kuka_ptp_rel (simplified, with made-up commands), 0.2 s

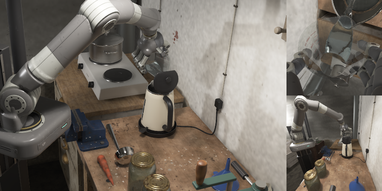R joints -24 40 58 95 -41 42 -158, 277 653 310, -9 51 -86, -60 -71 -36, 106, tips 0 -67 176, 30 62 178, 0 62 178, -30 58 178. Torso joints 884. Camera 904 -960 1102, -33 80 -49, 91 40 5

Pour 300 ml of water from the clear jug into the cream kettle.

PTP_REL {A1 1.69, A2 0.37, A3 1.26, A4 0.78, A5 0.95, A6 -1.38, A7 -0.34}
GRIP(90.7)
